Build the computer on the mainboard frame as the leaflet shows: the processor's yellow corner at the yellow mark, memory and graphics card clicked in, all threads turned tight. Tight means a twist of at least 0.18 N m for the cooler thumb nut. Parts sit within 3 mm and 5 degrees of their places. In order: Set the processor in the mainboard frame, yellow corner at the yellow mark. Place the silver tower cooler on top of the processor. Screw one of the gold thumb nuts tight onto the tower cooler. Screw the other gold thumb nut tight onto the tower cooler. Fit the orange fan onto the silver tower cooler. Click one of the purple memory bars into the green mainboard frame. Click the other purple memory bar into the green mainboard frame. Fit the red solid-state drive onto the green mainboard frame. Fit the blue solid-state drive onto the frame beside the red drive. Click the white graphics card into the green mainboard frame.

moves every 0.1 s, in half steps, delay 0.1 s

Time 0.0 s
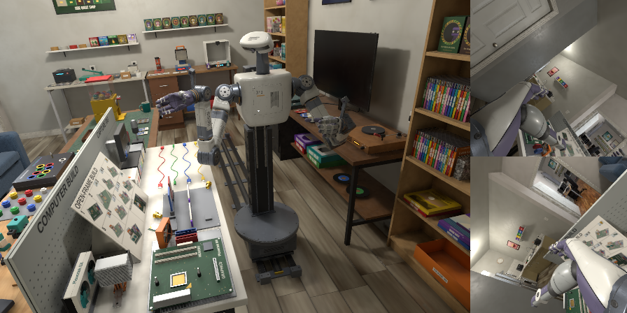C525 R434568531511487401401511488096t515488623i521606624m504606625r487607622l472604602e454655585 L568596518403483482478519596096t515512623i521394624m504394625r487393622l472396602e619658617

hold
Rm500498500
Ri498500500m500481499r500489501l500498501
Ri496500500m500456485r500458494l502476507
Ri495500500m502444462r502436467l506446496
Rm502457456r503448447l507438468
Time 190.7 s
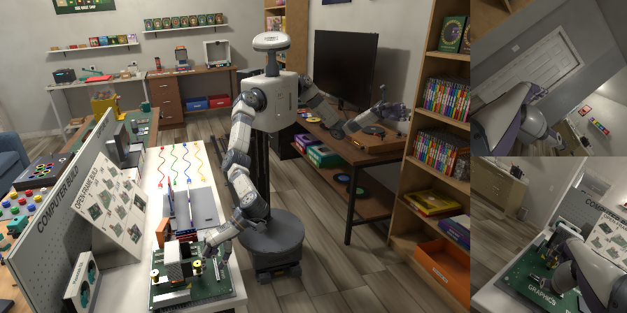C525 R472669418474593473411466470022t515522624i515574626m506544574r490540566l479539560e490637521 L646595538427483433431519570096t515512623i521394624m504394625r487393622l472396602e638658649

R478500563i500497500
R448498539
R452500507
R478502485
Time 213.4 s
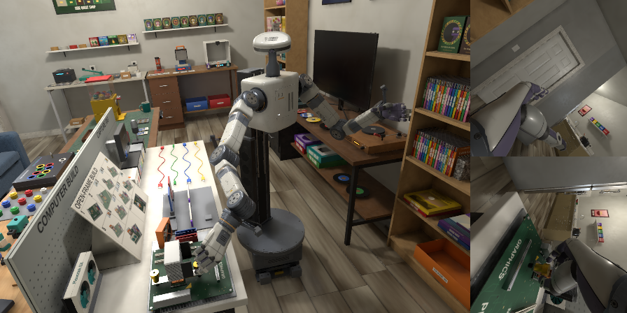C525 R459668418426567497504500400019t515523624i515571625m506543574r490541565l479539560e472632524 L646596538427483434431519570096t515512623i521394624m504394625r487393622l472396602e638658649

R496500509500440500500
R498500509500438500500
R499500506500442500500t500503500i500495500
R499498504501464498500
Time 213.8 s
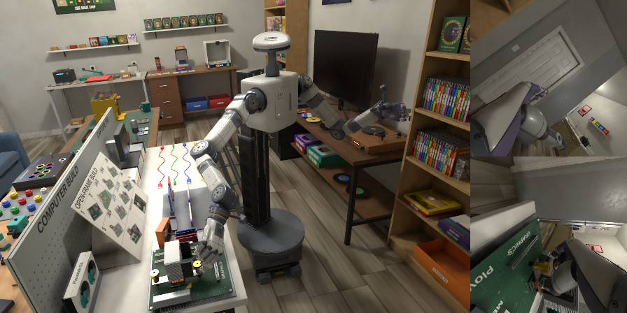C525 R458668419431566470540500408019t516523624i515571625m506543574r490541565l479539560e457629531 L646595538427483434431519570096t515512623i521394624m504394625r487393622l472396602e638658649

R500498500501486498500i500495500
Rt500503501i499500500
hold
Rt500503501i500501500
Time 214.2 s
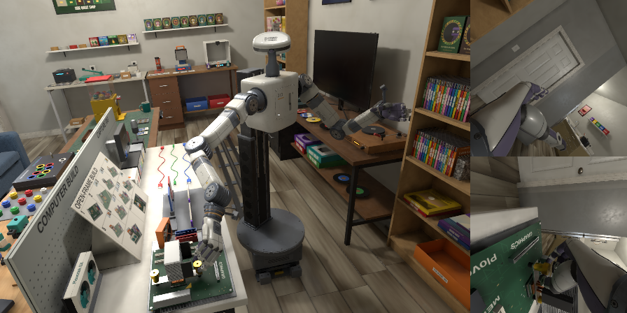C525 R459668418435567464549500413014t516527625i515568626m506543574r490541565l479539560e451625534 L646595538427483434431519570096t515512623i521394624m504394625r487393622l472396602e638658649

Rt499505500
Rt499506500
Rt500508498i501493499
Rt502520493i503479494m500500497r500500498l500500498
Rt503531486i504469487r500500497
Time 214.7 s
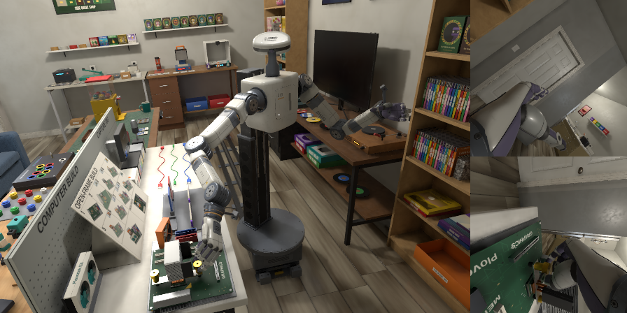C525 R458668419435567464549500413010t515531625i516566626m506543574r490541565l479539559e451625534 L645595538427483434431519570096t515512623i521394624m504394625r487393622l472396602e638658649

Rt504533485i505468486m500500497l501500497
R502500501500502500500t504534484i503467485m500500497r500500497
R504502499500522500500t504535483i500468484m500500497r500500497l501501497
R503500495500546500500i504468485m500500497
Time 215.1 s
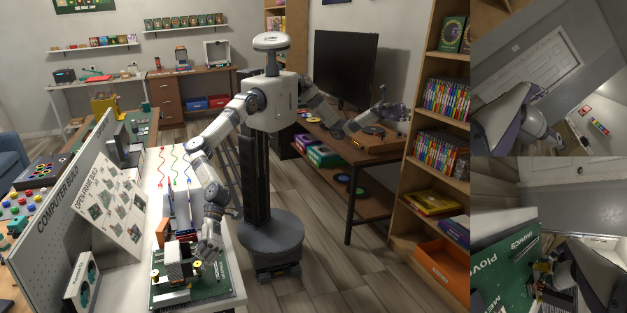C525 R458668419434567466545500411008t514532624i517565625m506543570r490540561l479539556e452626533 L645595538427483434431519570096t515512623i521394624m504394625r487393622l472396602e638658649

R504500493500558500500m500500497r500500497l500500498
R506498492500560500500m500500497l500500498
R507496494500558502500
R509496494500552502500t509534484m500500497r500501498l500501498
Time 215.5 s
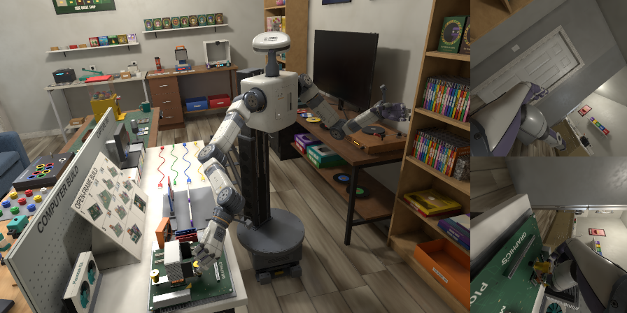C525 R457669418427568491512500401007t512532624i515564624m506543566r490540559l479540554e465632527 L645595538427483434431519570096t515512623i521394624m504394625r487393622l472396602e638658649

R510496498500532502500
R508494500t511535483i505471487m500501498l500501498
Rt511537482r499501499
R505496503500502500500
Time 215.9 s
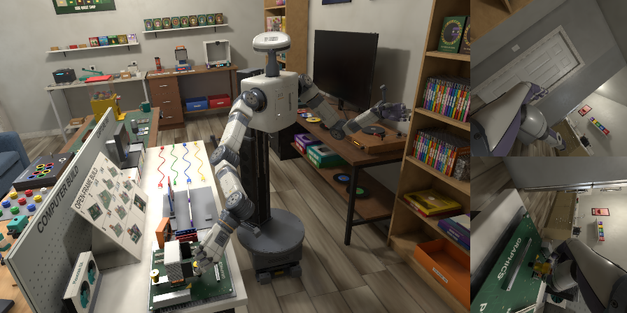C525 R458669418426567505494500400008t512531624i517563624m506544564r490541557l478541551e478631521 L645595538427483434431519570096t515512623i521394624m504394625r487393622l472396602e638658649

hold
Rt505519494i501484495
Rt499500500i499500500r501500500
Rt500498500i500502500
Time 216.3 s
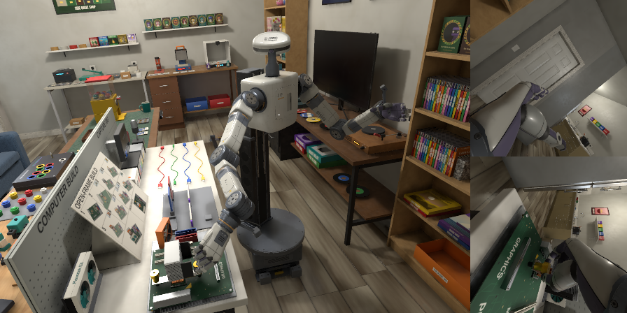C525 R458668418426567505493500400009t513531624i518564625m506544564r490542557l478541551e478631521 L645595538427483434431519570096t515512623i521394624m504394625r487393622l472396602e638658649

Rt500496500i500504500
Rt501491499i500506500m500499503r500499502l500499501
R500500500t502492499i498508500m500500506r500497503l501497503
Rt502496500i498504500m500500506r499499506l500499505
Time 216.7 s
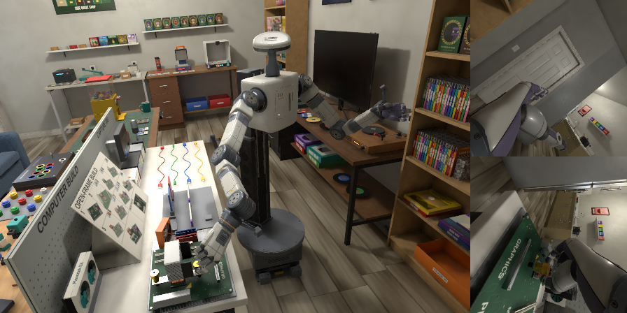C525 R459668418426567505493500400020t513523624i517571625m506544566r491541558l478540552e479631521 L646595538427483434431519570096t515512623i521394624m504394625r487393622l472396602e638658649

Ri498499500m500500506l500499504
Rm500500505r500500503l500500503
Rt501501500r500500502
Rr500500502l501500502
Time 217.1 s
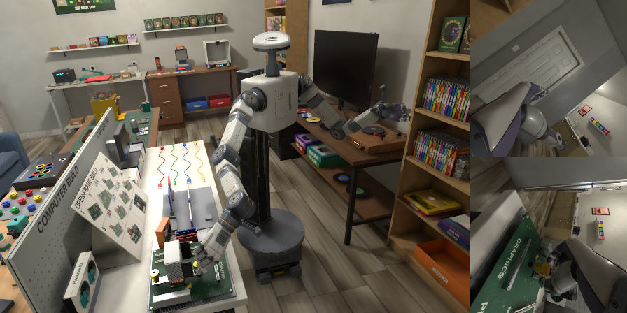C525 R459668418426567505493500400020t514522624i515571625m506544572r490540563l478539557e479631521 L646595538427483434431519570096t515512623i521394624m504394625r487393622l472396602e638658649

Rm500500501r500500502
Rr500500502l501500502
Rm500500501r500500502
Rl500500501
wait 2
R500496500 L500496500
R500484500e500480498 L500484500e500482500
R500466500e500462500 L500466500e498466500
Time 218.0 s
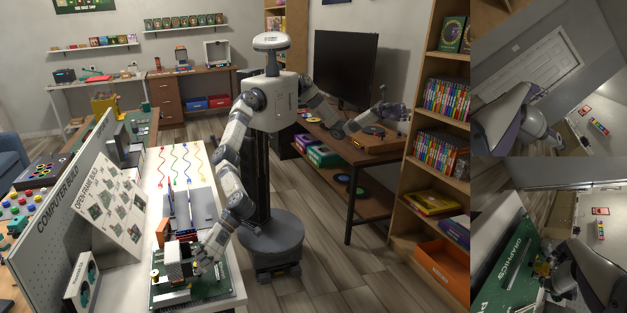C525 R459668418426567505493500400019t515523624i515571625m506544574r490540566l479539559e479630520 L646595538427483434431519570096t515512623i521394624m504394625r487393622l472396602e638657649

R498450500e500450500 L500450500e500452500
R499444502e498450499 L499444502e504450499
R500444500e498450499 L500444500e504450499
R502450500e500452498 L500450500e502452500
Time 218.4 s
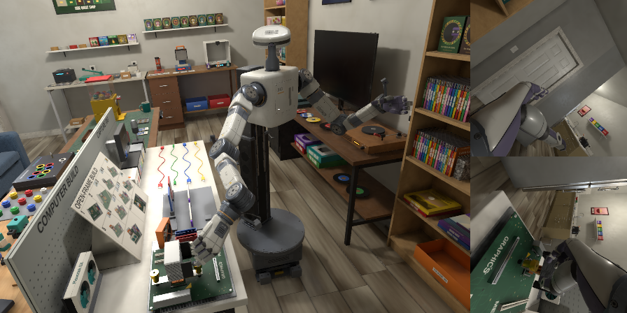C525 R459658418426567505493500400019t515523624i515571625m506544574r490540566l479539559e478620520 L645585538427483434431519570096t515512623i521394624m504394625r487393622l472396602e639646648

R500456500e502456500 L500456500e500456500
R500462500e502458500 L500462500e499458502
R500474500e504462499 L500474500e495466503
hold
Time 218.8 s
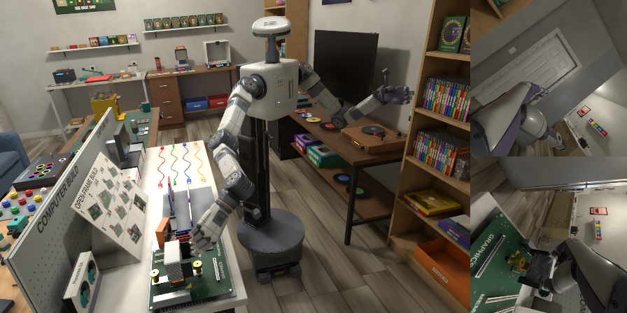C525 R459649418426567505493500400019t515523624i515571625m506544574r490540566l479539559e479611520 L645576538427483434431519570096t515512623i521394624m504394625r487393622l472396602e638638649

hold
hold
hold
hold
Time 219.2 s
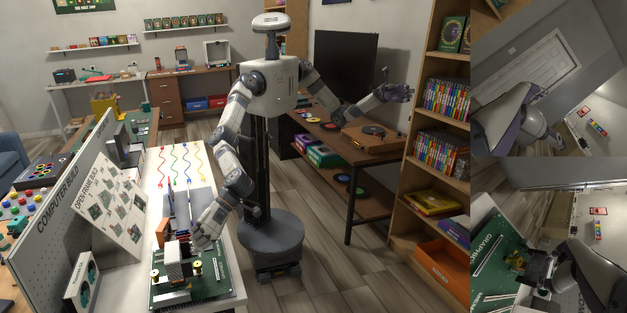C525 R459648418426567505493500400019t515523624i515571625m506544574r490540566l479539559e479610520 L646575538427483434431519570096t515512623i521394624m504394625r487393622l472396602e638638649

R492480510500500498500t500495500i500505500
R480466521499500496500t500483500i500517500
R459466545500502490500t500472500i500528500
R446480565500502482500t500474500
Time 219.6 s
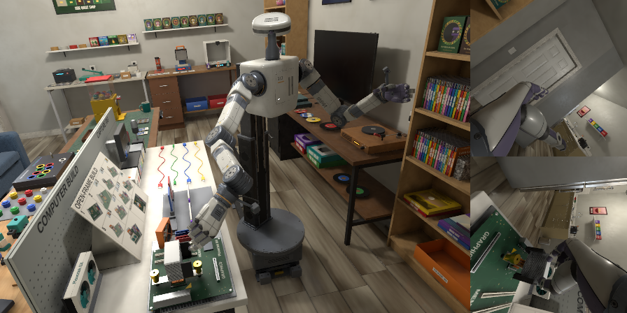C525 R456644421427569505493500400034t515514624i515581625m506544574r490540566l479539559e470610524 L646575538427483434431519570096t515512623i521394624m504394625r487393622l472396602e638638649

R440490574499502478500t500483499i500516499e398504564
R440498574499502478500e422522570
R436506575499504478500t500498500e438534575
R431510581499504478500
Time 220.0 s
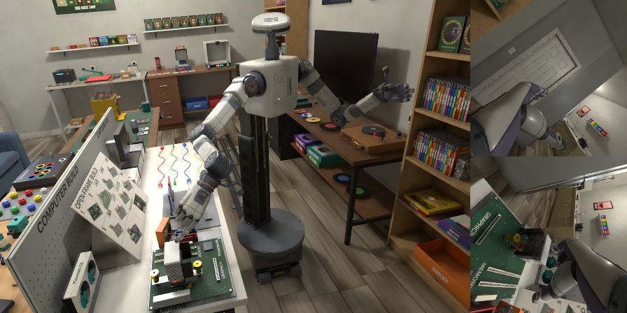C525 R445643435438579505492500400066t515492624i515602625m506544574r490540566l479539559e452613538 L645575538427483434431519570096t515512623i521394624m504394625r487393622l472396602e638637649

R428516583498504476500
R426522586498504476500
R429528581498504476500
R434540576499504478500
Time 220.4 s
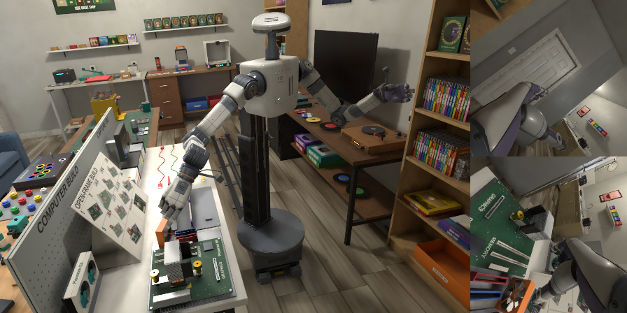C525 R433646450451587505490500401067t515491624i515602625m506544574r490540566l479539559e446620551 L645575538427483434431519570096t515512623i521394624m504394625r487393622l472396602e638637649

R450546557498502482500
R470548536500502490500
R487536515
hold
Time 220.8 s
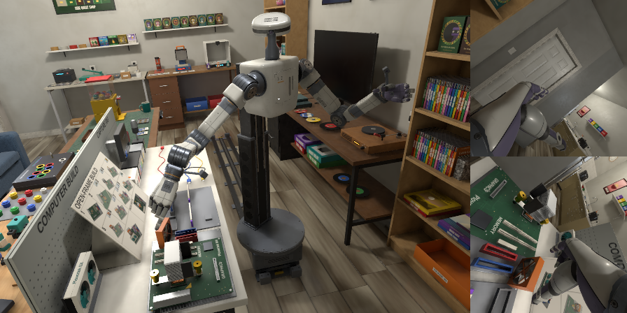C525 R423656462463593504488500401067t515492624i515602625m506544574r490540566l479539559e444628565 L645575538427483434431519570096t515512623i521394624m504394625r487393622l472396602e638637649

R500506500
R500500500
hold
hold
R496516501500500498500
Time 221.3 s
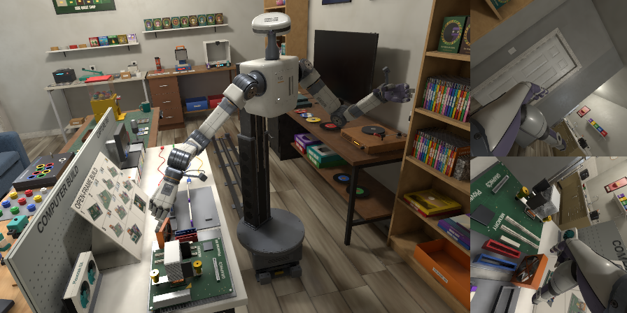C525 R423657463462593505488500401067t515492624i515602625m506544574r490540566l479539559e445628565 L645575538427483434431519570096t515512623i521394624m504394625r487393622l472396602e638637649

R494532501501500496500
R495540503
R496530501
R498518500
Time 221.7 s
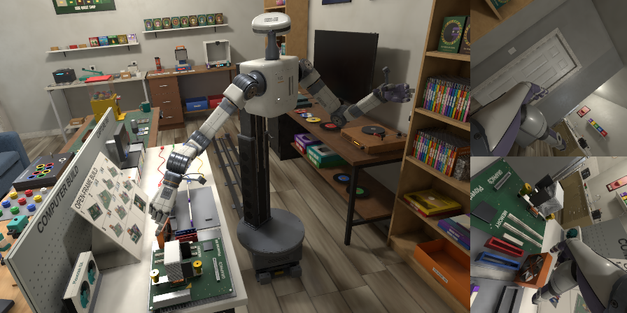C525 R422662463464593505488501401067t515492624i515602625m506544574r490540566l479539559e445629566 L645575538427483434431519570096t515512623i521394624m504394625r487393622l472396602e638637649

hold
R500500500
Rt500505500i500493501
Ri500492501
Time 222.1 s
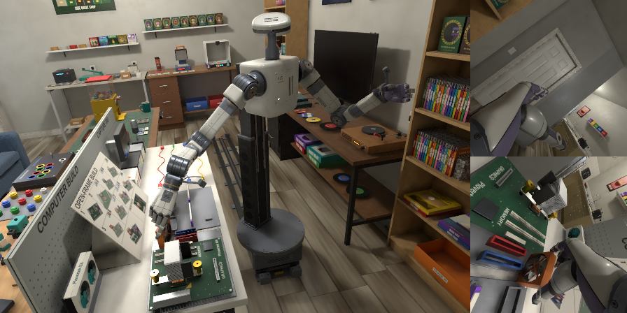C525 R422665463464593505488501401065t515493624i515601625m506544574r490540566l479539559e446630566 L645575538427483434431519570096t515512623i521394624m504394625r487393622l472396602e638637649

Rt500505500
Rt500504500i500496500
Rt500505500i500496500
Rt500505500i500496500
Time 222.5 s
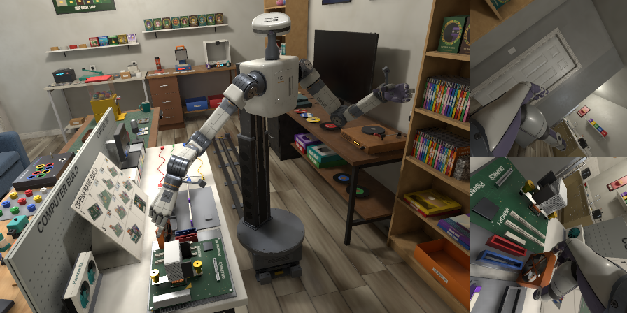C525 R421665463464593505488501401055t515499624i515593626m506544574r490540566l479539559e446630566 L645575538427483434431519570096t515512623i521394624m504394625r487393622l472396602e638637649

Rt500505500i500501500
Ri500497500
Rt500510501i500489501m500500497r500500498l500501498
Rt501515501i501480501r500500497l501500497
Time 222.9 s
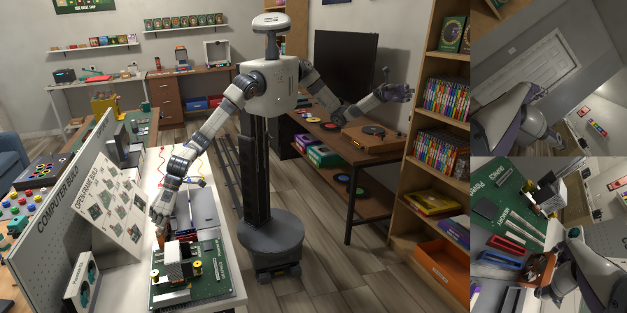C525 R421665463464593505488501401052t515502624i515593625m506544574r490540566l479539559e446630566 L645575538427483434431519570096t515512623i521394624m504394625r487393622l472396602e638637649

Rt500517501m500500497l501500497
Rt500518500i501481500m500500497r500500497l501501497
Rm500500497r500500497l501501498
Rt501519500m500500497l500500498
Rm500500497r500500497l500500498
hold
